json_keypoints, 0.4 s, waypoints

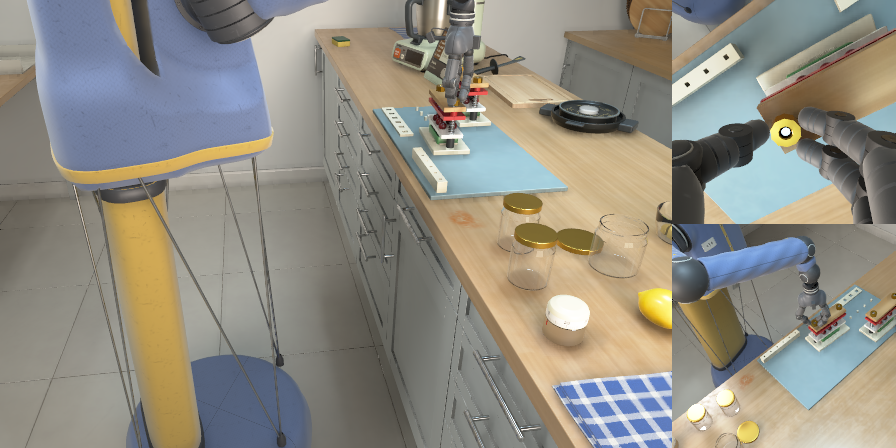R 688 -80 1089, 1 0 -100, 79 62 1, 24, tips 0 -24 176, 15 22 178, -15 23 178. Base. Camera -206 -1273 1518, 37 79 -48, 91 -42 0
{"arm": {"points": [686.8, -79.9, 1209.3, 670.5, -93.5, 1089.2, 704.9, -66.5, 1089.4], "thumb": [0.0, -24.2, 175.9], "index": [15.2, 21.6, 178.2], "middle": [-15.2, 22.6, 178.0]}, "base": [0.0, 0.0, 0.000]}

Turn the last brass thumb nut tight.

{"arm": {"points": [688.7, -81.0, 1209.3, 685.6, -104.0, 1089.2, 693.4, -57.6, 1089.3], "thumb": [0.0, -25.5, 176.9], "index": [15.2, 24.6, 178.2], "middle": [-15.2, 23.8, 178.0]}, "base": [0.1, 0.0, 0.000]}
